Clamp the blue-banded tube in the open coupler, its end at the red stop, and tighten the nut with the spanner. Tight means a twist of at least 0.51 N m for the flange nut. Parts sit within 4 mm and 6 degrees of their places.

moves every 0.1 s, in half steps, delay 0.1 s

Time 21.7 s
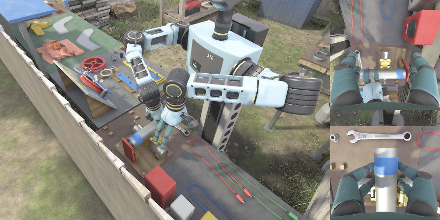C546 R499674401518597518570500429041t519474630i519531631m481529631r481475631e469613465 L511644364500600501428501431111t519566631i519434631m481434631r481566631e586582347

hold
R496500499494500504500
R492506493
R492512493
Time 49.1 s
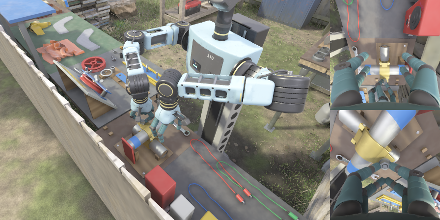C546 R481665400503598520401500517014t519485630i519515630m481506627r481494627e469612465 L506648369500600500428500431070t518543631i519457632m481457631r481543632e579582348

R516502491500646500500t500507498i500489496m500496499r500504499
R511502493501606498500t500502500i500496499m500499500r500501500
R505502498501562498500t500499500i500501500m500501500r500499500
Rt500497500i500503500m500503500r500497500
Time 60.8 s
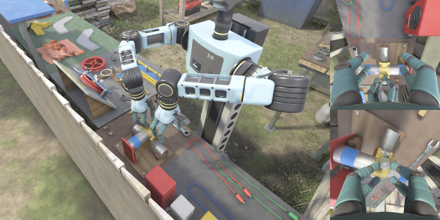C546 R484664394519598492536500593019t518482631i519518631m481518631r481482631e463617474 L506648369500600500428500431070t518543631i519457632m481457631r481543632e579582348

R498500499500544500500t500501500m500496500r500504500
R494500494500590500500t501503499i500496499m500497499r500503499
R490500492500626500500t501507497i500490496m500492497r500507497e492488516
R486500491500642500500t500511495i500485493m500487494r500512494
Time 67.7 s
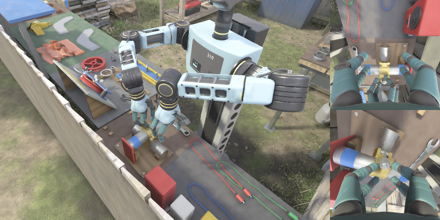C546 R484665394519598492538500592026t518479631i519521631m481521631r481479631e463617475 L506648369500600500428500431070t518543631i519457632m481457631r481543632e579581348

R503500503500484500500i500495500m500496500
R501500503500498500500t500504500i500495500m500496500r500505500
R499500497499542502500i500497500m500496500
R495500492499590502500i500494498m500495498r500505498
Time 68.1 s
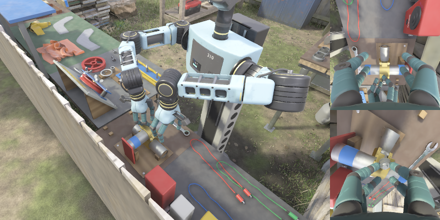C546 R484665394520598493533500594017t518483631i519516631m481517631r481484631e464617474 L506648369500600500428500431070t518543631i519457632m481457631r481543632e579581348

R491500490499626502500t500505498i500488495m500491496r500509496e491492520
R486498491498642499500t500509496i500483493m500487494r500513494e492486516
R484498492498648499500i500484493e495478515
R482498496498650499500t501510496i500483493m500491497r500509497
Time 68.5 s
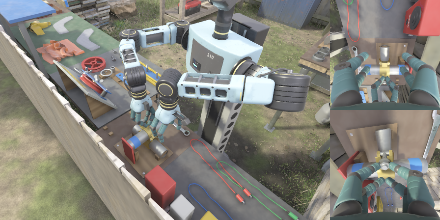C546 R482665392510598483585500553015t518484630i519515631m481507627r481494627e462616477 L506648369500600500428500431070t518543631i519457632m481457631r481543632e579581348

R481498500498650499500m500494498r500506498
R482498504498650499500
R482498508500650500500
R483498513500650500500e513478477
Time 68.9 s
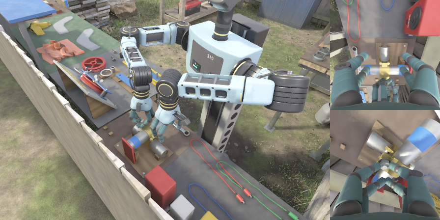C546 R479665392494598480596500472014t519485630i519515631m481507627r481494628e462613477 L506648368500600500428500431070t518543631i519457632m481457631r481543632e579582349

R486498516500652500500
R489498517499650502500
R493498521499650502500
R496498522499650502500
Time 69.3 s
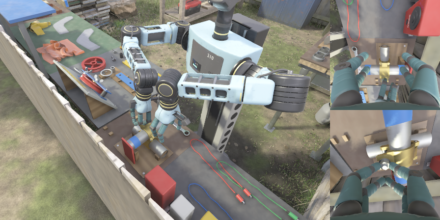C546 R476665394482598491543500410014t519485630i519515631m481507627r481494628e464610473 L506648368500600500428500431070t518543631i519457632m481457631r481543632e579582349

R503498522499650502500e520496469
R505498523500650500500
R510498520500650500500
R512498519500650500500
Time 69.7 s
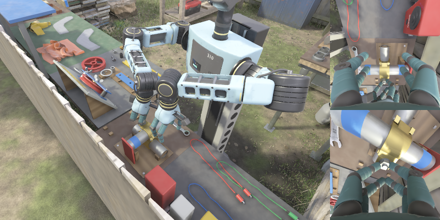C546 R476665397481598508462500408014t519485630i519515631m481507627r481494628e467610468 L506648368500600500428500431070t518543631i519457632m481457631r481543632e579582349

R515498516499650502500e511510481
R519498513499650502500e508506490
R521498507499650502500
R521498506500650500500
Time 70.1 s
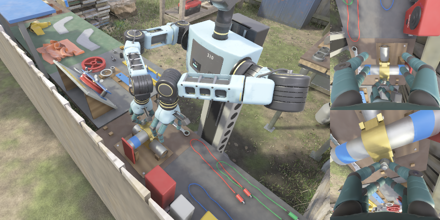C546 R479665400493598519406500467014t519485630i519515631m481507627r481494628e469611465 L506648369500600500428500431070t518543631i519457632m481457631r481543632e579581348

R521498501500650500500
R520498497500650500500e491510514
R518498492500650500500e488504517
R516498491500642500500t500507498i501487495m500495498r500505498
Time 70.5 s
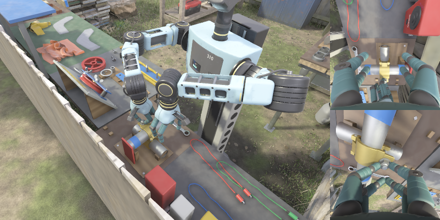C546 R482665400510598518413500549014t519485630i519515631m481507627r481494628e469613466 L506648369500600500428500431070t518543631i519457632m481457631r481543632e579582349

R511498493500604500500t500502499i500496498m500498499r500502499
R506498496t500499500i500501500m500501500r500499500
Rt500497500i500503500m500503500r500497500
Rt500496500i500505500m500505500r500495500
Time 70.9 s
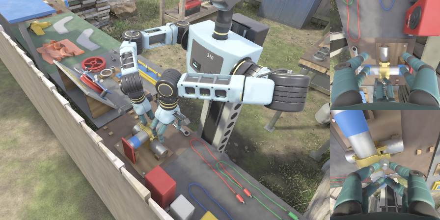C546 R484665398518598510451500587017t519483630i519517631m481508628r481493628e467614469 L506648369500600500428500431070t518543631i519457632m481457631r481543632e579582348

Rt500496500
Rt500499500
Rt500499500i500502500m500507502r500492502
R501500504500492500500m500508503r500491503
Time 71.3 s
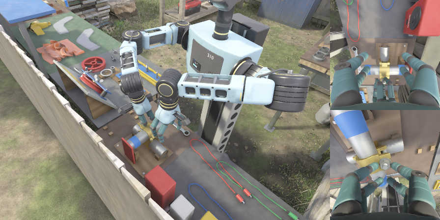C546 R484665398518598510452500588025t519480630i519521631m481512628r481489628e467614469 L506648369500600500428500431070t518543631i519457632m481457631r481543632e579582348

R497498508500454500500t500499501m500508503r500491503
R493498512500410500500
R489498513500376500500m500504501
R487498512500360500500r500498500e515490482
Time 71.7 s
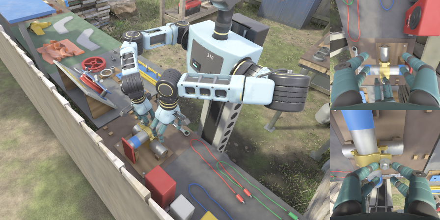C546 R483665399514598515429500570027t519479631i519521631m481520631r481480631e467614468 L506648369500600500428500431070t518543631i519457632m481457631r481543632e579582348

R484496509500354500500e513488481
R483496507500352500500r500499500e509488486
R482496502500352500500e505490493
R481498500500352500500e499488502
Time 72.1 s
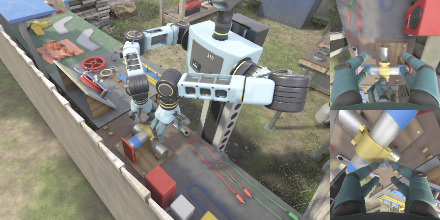C546 R480665400499598520400500496027t519479631i519521631m481521631r481479631e469612465 L506648368500600500428500431070t518543631i519457632m481457631r481543632e579582349

R483498494500352500500e497486509
R484498492500354500500
R489498490500354500500
R492496487500352500500
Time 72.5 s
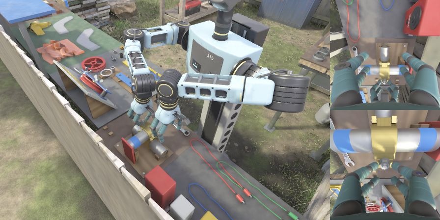C546 R477665398484598513435500424027t519479631i519521631m481521631r481479631e469610466 L506648368500600500428500431070t518543631i519457632m481457631r481543632e579582349

R497498486500352500500e484494526
R499498485500352500500
R504500484499352502500
R508500484499352502500
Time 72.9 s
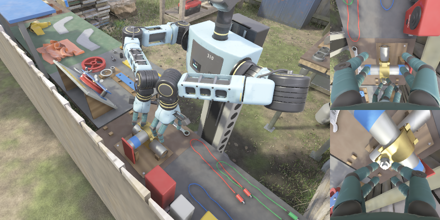C546 R476665395480598497512500401027t519479631i519521631m481522631r481479631e466610470 L506648369500600500428500431070t518543631i519457632m481457631r481543632e579582349

R511500487499352502500e484510528
R513500488500352500500e486508527
R516500491500352500500
R518500496500352500500
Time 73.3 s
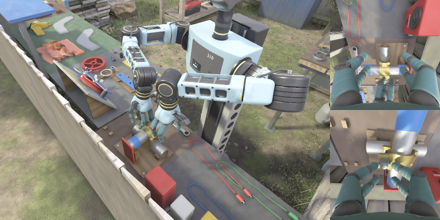C546 R478665392488598483582500442027t519479631i519521631m481522631r481479631e464611475 L506648369500600500428500431070t518543631i519457632m481457631r481543632e579582348

R520500499500352500500
R518500502500354500500
R519500507500352500500e499516502
R517500511498352499500
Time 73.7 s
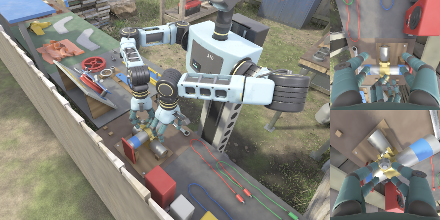C546 R481665392504598480598500521027t519479631i519521631m481522631r481479631e462614477 L506648369500600500428500431070t518543631i519457632m481457631r481543632e579582349

R517500512498352499500
R514500514498360499500
R510500512498398499500
R507500509500442500500
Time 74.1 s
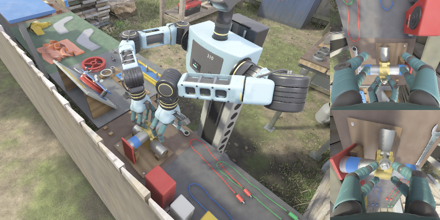C546 R484665393518598489553500585027t519479631i519521631m481522631r481479631e463617476 L506648369500600500428500431070t518543631i519457632m481457631r481543632e579582349

hold
hold
hold
hold
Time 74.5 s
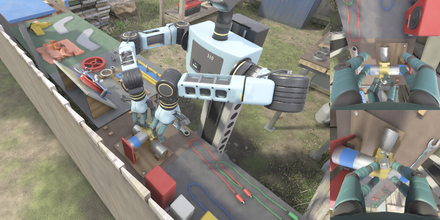C546 R484665394519598492538500593027t519479631i519521631m481522631r481479631e463618474 L506648369500600500428500431070t518543631i519457632m481457631r481543632e579582349

R499498502498494499500t500506500i500495500m500495500r500504500
R499498504498490499500
R499498504498490499500t500506500i500495500r500504500
R499498502500502500500i500495500m500495500r500504500e500494500
R499500497500546500500i500498500m500499500r500501500e495492509
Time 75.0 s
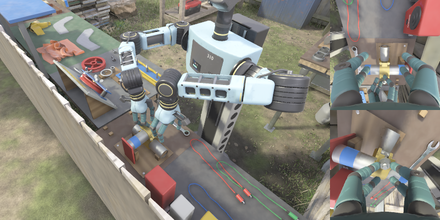C546 R484665394520598492534500594018t519484631i519518631m481517631r481482631e463618474 L506648369500600500428500431070t518543631i519457632m481457631r481543632e579582349

R494500494500594500500t500505498i500492497m500494498r500506498
R491500490500630500500t500509496i500486494m500489495r500511495
R486498491500646500500t500511495i500483493m500486494r500514494e493484519
R483498494500652500500e496478511
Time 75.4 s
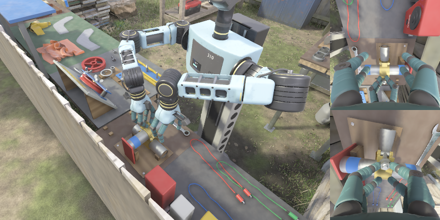C546 R483665393515598486568500574015t519485631i519516631m481512629r481487629e463617476 L506648368500600500428500431070t518543631i519457632m481457631r481543632e579581348

R482498498498654499500t500511496r500507498
R482498502498654499500i500483493
R482498504498654499500
R482498508500654500500e511480481
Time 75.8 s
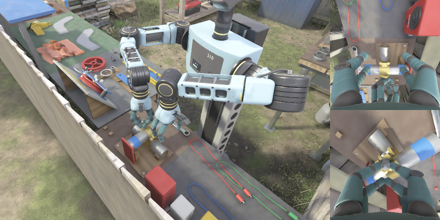C546 R480666392499598479600500497014t519486631i519516631m481506627r481494627e462613478 L506648369500600500428500431070t518543631i519457632m481457631r481543632e579582349

R485498512500654500500e515484471
R488498517500654500500i500484494m500496498r500504498e517482470
R489498517500654500500t500510496i500485494r500503498
R493498521500654500500m500497499r500503499
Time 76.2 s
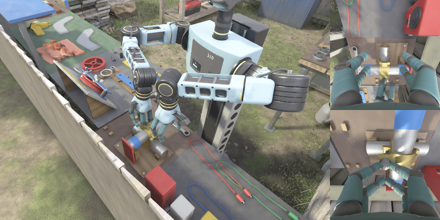C546 R477666393484598487563500423014t519486631i519516631m481506627r481494627e464611474 L506648369500600500428500431070t518543631i519457632m481457631r481543632e579582349

R497498520500654500500t500509497i500486495r500502499
R503498522499654502500e519502464
R505498521499654502500e518504468
R510498519500654500500i500487495m500498499e516506472
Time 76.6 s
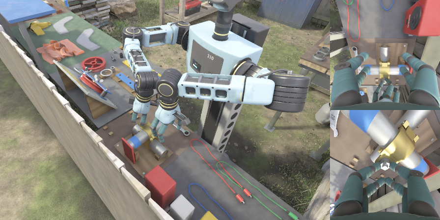C546 R476666397480598503483500402014t519485631i519516631m481506627r481493627e467610469 L506648369500600500428500431070t518543631i519457632m481457631r481543632e579582349

R511500517500646500500t500507498i500491497r500501500e512506483
R510498512500608500500t500503499i500497499m500499500
R505498508t500499500i500501500m500501500r500499500
Rt500497500i500504500m500503500r500497500
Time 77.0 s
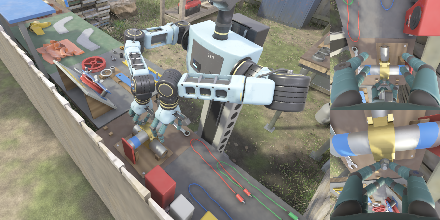C546 R478666399488598517417500443015t519484632i519516631m481507627r481493628e469611465 L506648369500600500428500431070t518543631i519457632m481457631r481543632e579582348

Rt500495500i500505500m500505500r500495500
Rt500495499i500507500m500510502r500490502
Ri500503500m500510503r500490503
Rm500509503r500491503
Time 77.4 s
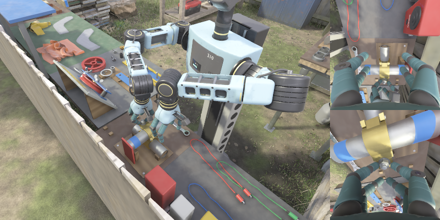C546 R478665400490598518412500453025t519480631i519520631m481511628r481488628e469611465 L506648369500600500428500431070t518543631i519457632m481457631r481543632e579582349

R501498503m500506502
R501492503m500504501r500496501
R501482503t500501500
R501464503
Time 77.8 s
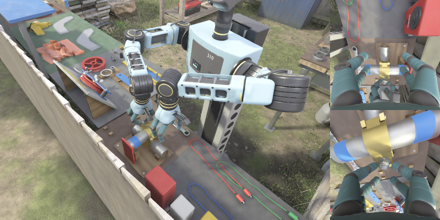C546 R478665400490598518412500453028t519478631i519522631m481520631r481480631e469611465 L506648368500600500428500431070t518543631i519457632m481457631r481543632e579582349

R501452503m500501500
R501452504
R501460503e505476498
R501476504e504478501
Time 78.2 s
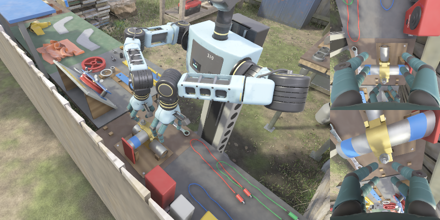C546 R478659400490598518412500453027t519479631i519522631m481521631r481479631e470608465 L506648368500600500428500431070t518543631i519457632m481457631r481543632e579582349

hold
hold
hold
hold
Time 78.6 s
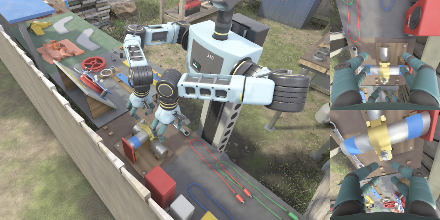C546 R478656400490598518412500453027t519479631i519522631m481521631r481479631e470605465 L506648368500600500428500431070t518543631i519457632m481457631r481543632e579582348

Rt500499500m500501500
Rt500493502i500506502m500507502r500493502
Rt500479504i500521504m500521504r500479504
Rt500467503i500535502m500535502r500465502
Rt500466499i500538498m500538498r500462498
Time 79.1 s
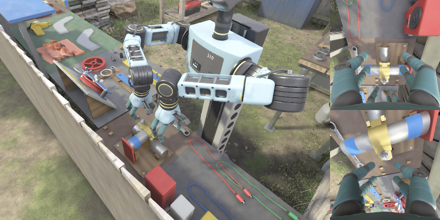C546 R478656400490598518412500453050t519466634i519532634m481532634r481468634e470605465 L506648369500600500428500431070t518543631i519457632m481457631r481543632e579582349

Rt500474496i500528496r500472496
hold
Rm500507498r500493498
hold
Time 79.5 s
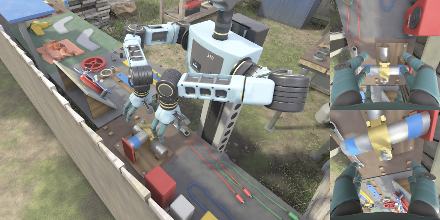C546 R478656400490598518412500453112t519435631i519564632m481564631r481436632e470605465 L506648368500600500428500431070t518543631i519457632m481457631r481543632e579582349

Rt500505500i500495500m500494500r500506500
R506500513498500499500t500512500i500488500m500488500r500512500
R516500527496498499500t500512500m500488500
R529504555494494498500t500511500i500489500m500489500r500511500
R546506580493490495500t500512500i500489500m500489500r500511500
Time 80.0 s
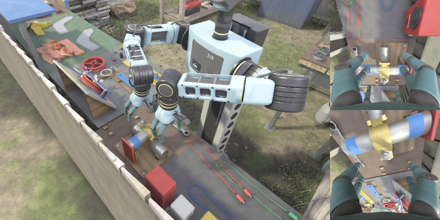C546 R479656401490598517412500452096t519444631i519556632m481556631r481444632e469605467 L506648368500600500428500431070t518543631i519457632m481457631r481543632e579582348

R558508604492488493500t500512495i500489497m500489496r500511497
R566510619492486493500t500511489i500489492m500489491r500511492
R570516625492484493500t500516482i500487486m500486485r500513486
R570526625492484493500t500514485i500484483m500485484r500515483e468516595
